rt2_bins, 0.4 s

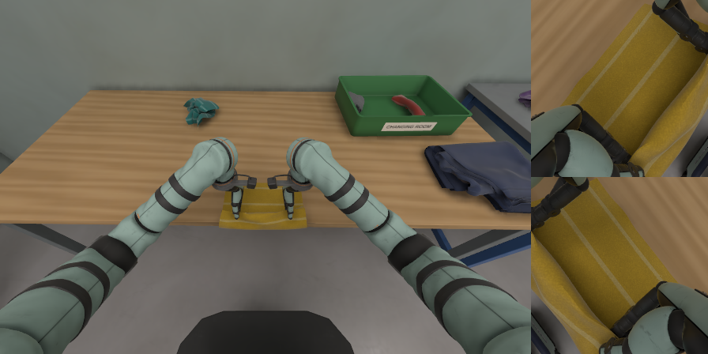R 419 -66 42, -57 -1 -82, 82 12 -56, 1, tips 12 30 106, 14 44 106, 4 43 107. L 421 79 41, -56 1 -83, -82 13 56, 0, tips 16 -28 105, 14 -41 105, 4 -40 106. Base. Head 0 43. Camera 152 0 541, 62 0 -78, 0 -100 0

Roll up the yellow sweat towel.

0 136 128 119 130 176 129 255 128 128 128 128 128 128 128 128 128 137 128 119 127 176 127 255 128 128 128 128 128 128 128 128 128 128 128 128 128 128
